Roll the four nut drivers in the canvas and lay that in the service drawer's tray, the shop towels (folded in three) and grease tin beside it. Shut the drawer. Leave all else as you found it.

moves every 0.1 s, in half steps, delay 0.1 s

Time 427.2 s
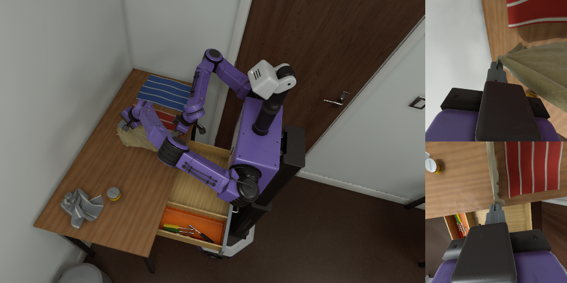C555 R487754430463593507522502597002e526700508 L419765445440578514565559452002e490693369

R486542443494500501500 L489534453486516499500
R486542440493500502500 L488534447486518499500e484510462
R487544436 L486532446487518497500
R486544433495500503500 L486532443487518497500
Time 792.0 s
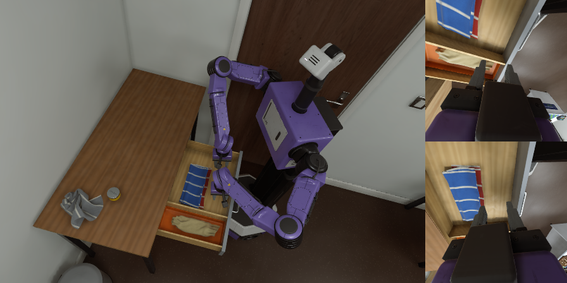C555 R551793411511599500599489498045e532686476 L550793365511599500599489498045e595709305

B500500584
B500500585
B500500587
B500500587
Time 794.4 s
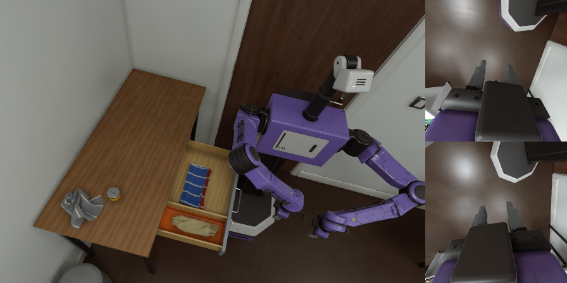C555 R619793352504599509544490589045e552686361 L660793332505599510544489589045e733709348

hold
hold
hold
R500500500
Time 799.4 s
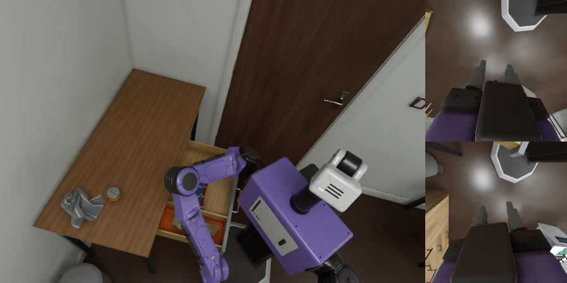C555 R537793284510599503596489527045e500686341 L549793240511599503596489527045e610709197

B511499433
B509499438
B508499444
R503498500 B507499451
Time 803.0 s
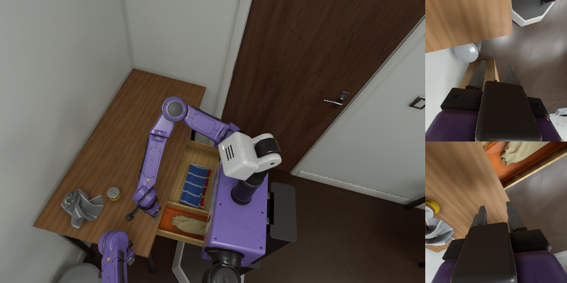C555 R467785342504600497584495446045e488681408 L449785297505600497581494441045e476706224

R432452528503524505500 L440452512505538507500e494498508
R435454525503524505500 L443454511503538505500
R434454522503524502500 L445454512502536504500
R435456518502524501500 L443456514500536503500
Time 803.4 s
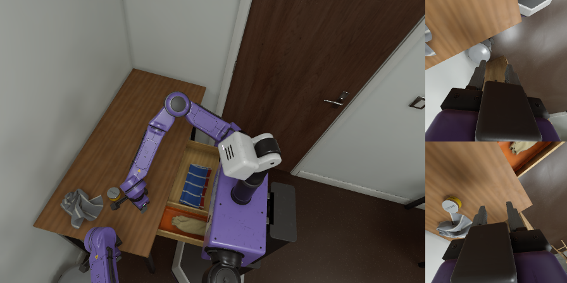C555 R455776347501600499574499433045e490678411 L438776299501600500565499424045e474705226

R435456518502522501500 L443456514502536501500
R435458515502522501500 L445458515502536501500
R436460513502522501500 L448458515502534501500
R436460513500522500500 L449460516502534501500
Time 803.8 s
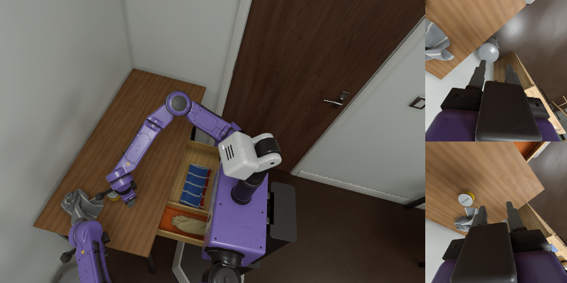C555 R443768351500600500563500423045e490677410 L428768302500600500546500411045e471702231

R436460513500520500500 L448460518500534500500e483500532
R436460513500520500500 L448460521500536500500
R438462515499518502500 L448462521499536502500
R438464515499518502500 L451464520500534503500
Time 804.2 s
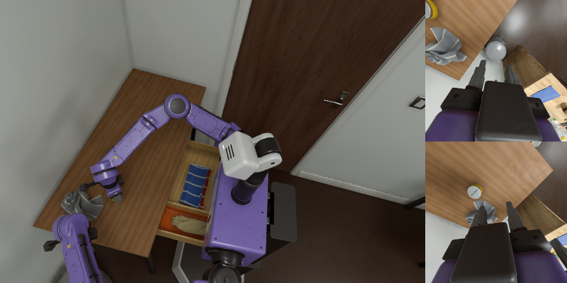C555 R432761353500600500553500415045e489677407 L418761305500600500525500403045e468701237

R443466511500516500500 L454466520499532502500
R449470511502514501500 L460468519500528500500
R461478508502512501500 L469476514500522500500
R472484506 L480484510500514500500
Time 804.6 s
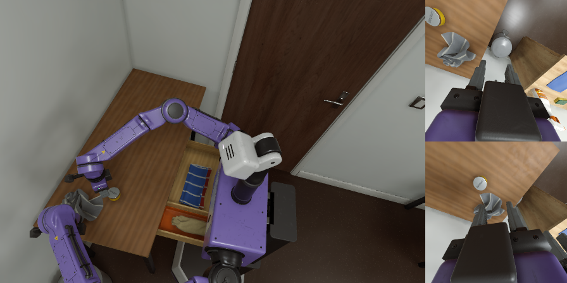C555 R421754355500600500543500410045e487679402 L410754309500600500504500400045e465700245

hold
hold
hold
hold
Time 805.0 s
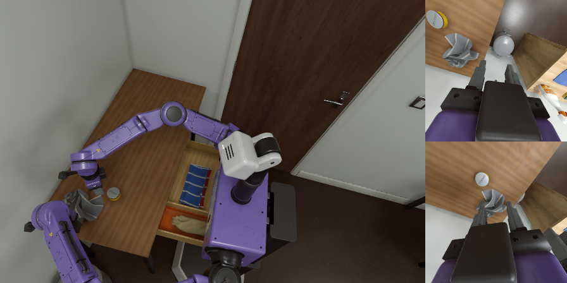C555 R417752356500600500540500409045e486680400 L407752310501600500498500400045e464700248

hold
B504500497
B514500489
L497502500500502500500 B525500481
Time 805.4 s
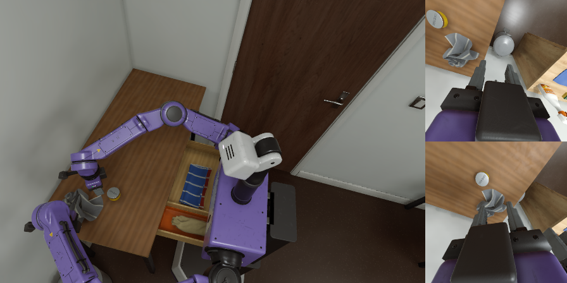C555 R417752357500600500540500408045e486680401 L407752310500600500498500400045e463700248

B527500480
B518500488
L499500502
hold
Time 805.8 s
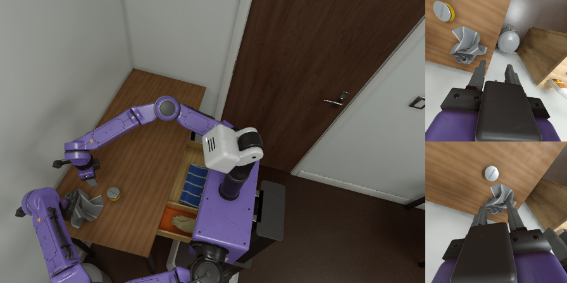C555 R408754367500600500535500406045e481680406 L395754321501600500492500400045e450700255

hold
hold
hold
hold
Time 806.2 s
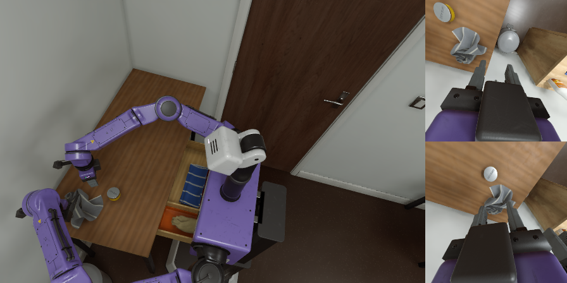C555 R411751365499600501536501407045e481679406 L398751319500600500492500400045e450699255

hold
hold
hold
hold
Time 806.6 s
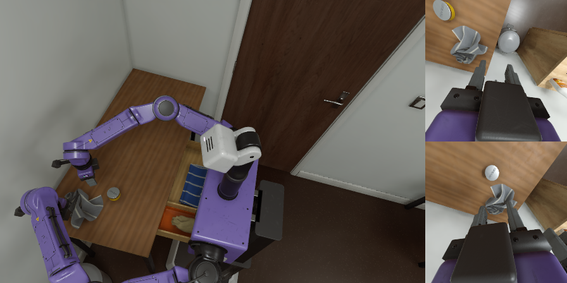C555 R408753366500600500536500407045e481680406 L396753320501600500492500400045e450700255

hold
hold
R496506502 L496506502
R500514500e500514500 L500516500e500514500
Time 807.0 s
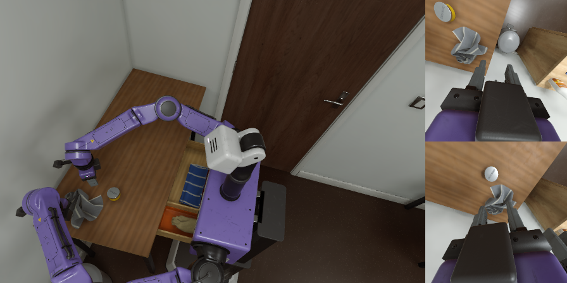C555 R410752366500600500536500407045e481680406 L397752320500600500492500400045e450700255

R504528498e500532500 L503528500e500532500
R503546500e500548500 L503546500e500548500
R500558500e497554500 L500558500e500554500
R497562500e497554500 L497562500e500552500
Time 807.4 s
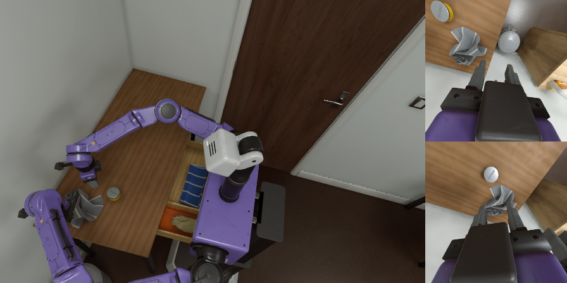C555 R410757366500600500536500407045e481684406 L397757320500600500492500400045e450704255

R499556502e497550500 L498556499e500550500
R500548500e500548500 L500548500e500548500
R503546500e500548500 L503544500e500548500
R503546500e500548500 L502544501e500548500
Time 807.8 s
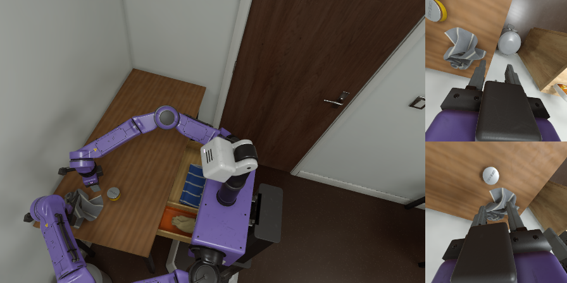C555 R409768366500600500536500407045e481694406 L397768320500600500492500400045e450714255

R500548500e500548500 L502546501e500548500
R500548500e500548500 L500548500e500546500
R500548500e500550500 L500550500e500548500
R500546500e501548498 L500546500e500548500
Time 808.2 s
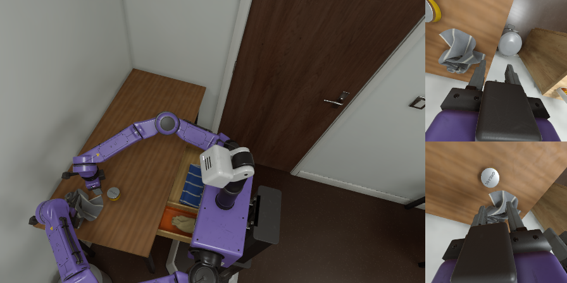C555 R409776366500600500536500407045e481703406 L397776320500600500492500400045e450722255

R500536500e501544498 L500538500e500546500
R500522500e501530498 L500522500e500532500
hold
hold
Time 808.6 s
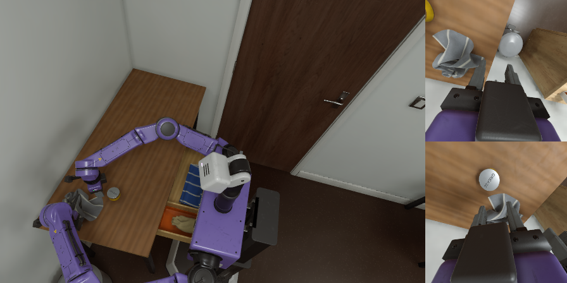C555 R409784366500600500536500407045e481710406 L397784320500600500492500400045e450730255

hold
hold
R500502500
L500502500500500500497
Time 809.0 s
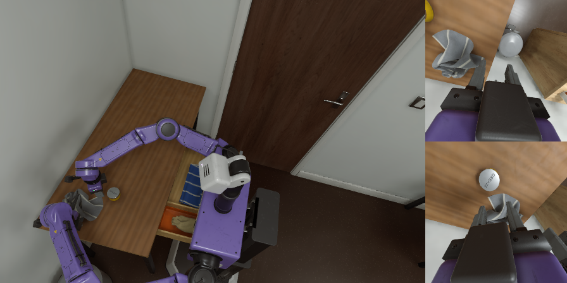C555 R409783366500600500536500407045e481711406 L397783320500600500492500400045e450731255

R500502500 L499502502503500500500
R498504499 L495506506506502499500
R492510497500498500500 L489512514511504499491
R489518494500496500500 L480520525517506498480
